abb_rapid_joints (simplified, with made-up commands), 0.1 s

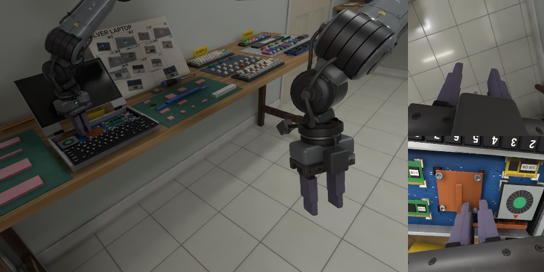R joints 84 24 -138 37 -49 34 -151, 623 -414 24, 0 0 -100, 100 -1 0, 13. L joints 65 30 -67 53 -75 -39 149, 646 333 69, 21 22 -95, 72 -69 0, 41. Torso joints 454. Base. Camera 1020 337 446, -69 -47 -55, -51 86 -8
T_ROB_R: MoveAbsJ [83.5,23.8,-138.4,36.9,-49.1,33.7,-150.7], v10, fine, tool0;
T_ROB_R: g_MoveTo 12.6;
T_ROB_L: MoveAbsJ [64.9,29.7,-66.6,53.2,-74.7,-39.2,149.0], v10, fine, tool0;
T_ROB_L: g_MoveTo 41.0;
Set_torso [454.5];
Set_base [0.0,0.0,0.0];

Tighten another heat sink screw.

T_ROB_R: MoveAbsJ [83.5,23.8,-138.4,36.7,-49.1,33.8,-150.5], v10, fine, tool0;
T_ROB_R: g_MoveTo 0.0;
T_ROB_L: MoveAbsJ [65.0,29.7,-66.6,53.1,-74.7,-39.2,149.0], v10, fine, tool0;
